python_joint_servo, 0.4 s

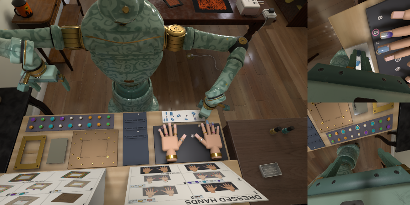R joints 141 70 -94 129 -110 134 -167, 368 -294 1045, 0 0 -100, 0 -100 0, 110. L joints 113 86 -112 122 112 -94 -56, 402 407 809, 0 0 -100, 86 -51 0, 14. Torso joints 205. Base. Camera 784 75 1682, -47 7 -88, 5 100 5
right.servo_j([2.466, 1.221, -1.634, 2.244, -1.915, 2.339, -2.919])
right.gripper.move(0.110)
left.servo_j([1.978, 1.507, -1.955, 2.135, 1.946, -1.639, -0.981])
left.gripper.move(0.014)
torso.move(0.205)
base.move(0.000, 0.000, 0.000)

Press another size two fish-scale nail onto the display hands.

right.servo_j([2.466, 1.221, -1.635, 2.242, -1.916, 2.339, -2.921])
left.servo_j([2.039, 1.434, -1.854, 2.178, 2.120, -1.806, -1.101])
left.gripper.move(0.012)
